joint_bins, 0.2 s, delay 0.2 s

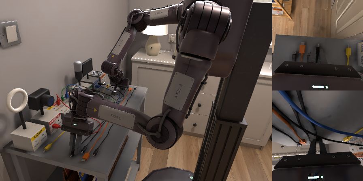R joints 81 10 -140 73 -80 -13 70, 456 -310 16, 3 -71 -71, 100 4 0, 11. L joints 9 18 -17 89 -33 -99 135, 466 276 15, 1 42 -91, 100 -3 0, 11. Torso joints 784. Base. Camera 125 759 567, 19 -87 -45, -97 -24 5

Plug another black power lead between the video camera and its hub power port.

140 154 134 178 133 116 163 0 110 129 136 153 119 123 123 0 128 128 128 128
